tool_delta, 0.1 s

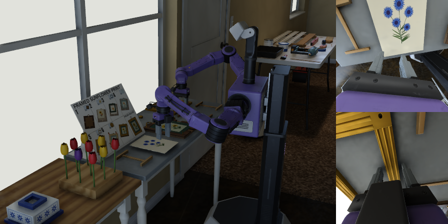R 89 861 2534, 1 100 0, 88 -1 -47, 55. L -20 790 1878, 0 100 0, 76 0 64, 45. Base. Camera 881, 0 34 94, 100 0 0

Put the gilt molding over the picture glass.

R500500506500500500499 L500500500
